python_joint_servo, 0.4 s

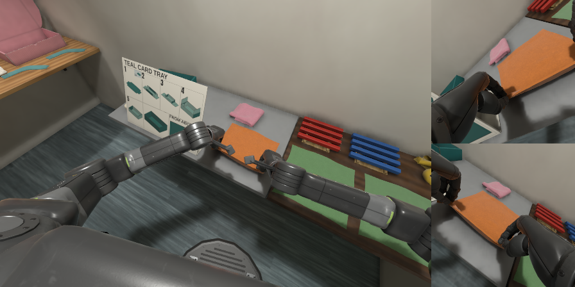R joints 51 36 -84 114 13 -72 96, 429 -60 856, 8 24 -97, 99 -10 6, 0, tips 11 54 118, 18 50 123, 3 61 128, -12 50 122, -28 52 109. L joints 36 33 -55 104 18 -70 42, 489 121 855, 7 5 -100, -97 24 -6, 0, tips 17 -46 122, 17 -59 126, 4 -53 125, -13 -49 122, -27 -52 109. Torso joints 357. Base. Head 14 52. Camera 68 18 1442, 59 15 -79, 24 -97 0
right.servo_j([0.894, 0.633, -1.473, 1.995, 0.236, -1.253, 1.667])
right.gripper.move(0.000)
right.move_thumb(0.011, 0.054, 0.118)
right.move_index(0.018, 0.050, 0.123)
right.move_middle(0.003, 0.061, 0.128)
right.move_ring(-0.012, 0.050, 0.122)
right.move_little(-0.028, 0.052, 0.109)
left.servo_j([0.630, 0.570, -0.959, 1.820, 0.319, -1.220, 0.734])
left.gripper.move(0.000)
left.move_thumb(0.017, -0.046, 0.122)
left.move_index(0.017, -0.059, 0.126)
left.move_middle(0.004, -0.053, 0.125)
left.move_ring(-0.013, -0.049, 0.122)
left.move_little(-0.027, -0.052, 0.109)
torso.move(0.357)
base.move(0.000, 0.000, 0.000)
head.move(0.245, 0.909)

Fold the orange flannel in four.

right.servo_j([0.925, 0.642, -1.449, 1.995, 0.281, -1.252, 1.638])
right.move_thumb(0.019, 0.070, 0.109)
right.move_index(0.019, 0.037, 0.117)
right.move_middle(0.005, 0.046, 0.120)
right.move_ring(-0.012, 0.049, 0.121)
left.servo_j([0.667, 0.551, -0.947, 1.809, 0.345, -1.245, 0.717])
left.move_thumb(0.020, -0.071, 0.108)
left.move_index(0.019, -0.038, 0.117)
left.move_middle(0.005, -0.045, 0.120)
